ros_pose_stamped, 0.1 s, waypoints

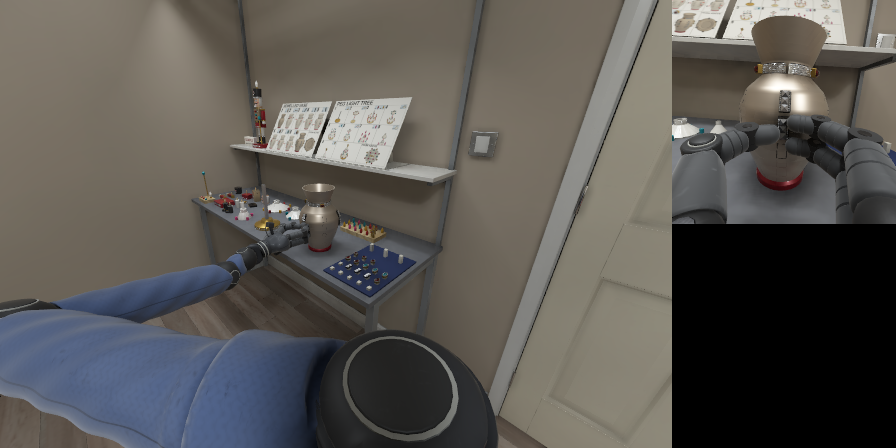R 498 -955 877, -40 -91 14, -91 40 0, 7, tips 0 -17 159, 15 13 160, -15 13 160. Base. Head -72 22. Camera 85 -93 1284, 28 -88 -38, -95 -31 0
pose: {position: {x: 0.4977, y: -0.9550, z: 0.8771}, orientation: {x: 0.360, y: -0.550, z: 0.410, w: 0.632}}
gripper: {position: 0.0067}
thumb: {thumb_x: 0.0000, thumb_y: -0.0165, thumb_z: 0.1585}
index: {index_x: 0.0152, index_y: 0.0126, index_z: 0.1602}
middle: {middle_x: -0.0152, middle_y: 0.0126, middle_z: 0.1602}
base: {forward: 0.0000, left: 0.0000, turn_left: 0.000}
head: {pan: -1.259, tilt: 0.390}

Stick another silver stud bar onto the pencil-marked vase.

pose: {position: {x: 0.4967, y: -0.9558, z: 0.8772}, orientation: {x: 0.359, y: -0.551, z: 0.412, w: 0.631}}
gripper: {position: 0.0108}
thumb: {thumb_x: 0.0000, thumb_y: -0.0191, thumb_z: 0.1586}
index: {index_x: 0.0152, index_y: 0.0151, index_z: 0.1602}
middle: {middle_x: -0.0152, middle_y: 0.0152, middle_z: 0.1603}
head: {pan: -1.243, tilt: 0.394}
